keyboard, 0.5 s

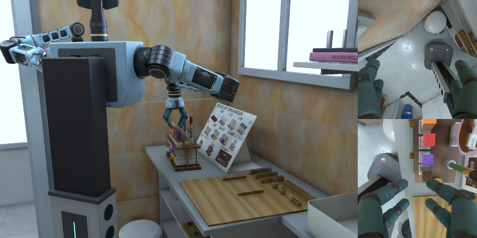R -19 343 1437, 2 100 2, 97 -2 23, 27, tips 18 -22 131, 19 21 131, -19 21 131, -19 -22 131. L -497 117 1588, 0 100 0, 93 0 -36, 112, tips 19 66 131, 19 -66 131, -19 -66 131, -19 66 131. Base. Camera 568, 0 21 98, 100 1 0

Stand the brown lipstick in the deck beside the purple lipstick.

R> a12 r7 w6 q6 z26 thumb 0 -17 0 index 0 18 0 middle 0 18 0 ring 0 -18 0
